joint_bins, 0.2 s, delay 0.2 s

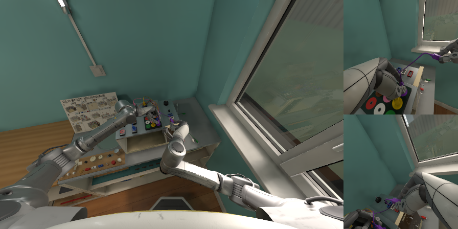R joints 17 14 -65 116 -45 -95 143, 524 -10 1116, 75 43 -50, 50 -86 1, 1, tips 16 38 135, 17 62 135, 7 48 69, -11 46 61. L joints 28 40 -40 110 57 -53 29, 591 93 1045, -19 -44 -88, -86 50 -6, 0, tips 17 -42 133, 18 -63 135, 7 -48 68, -11 -47 60. Torso joints 940. Base. Head 0 49. Camera 129 1 1636, 66 0 -75, 0 -100 0

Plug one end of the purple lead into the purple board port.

128 128 128 128 128 128 128 0 128 128 128 128 128 128 128 128 128 128 128 128 128 128 128 128 128 128 128 0 128 128 128 128 128 128 128 128 128 128 128 128 128 128 128 128 128 128
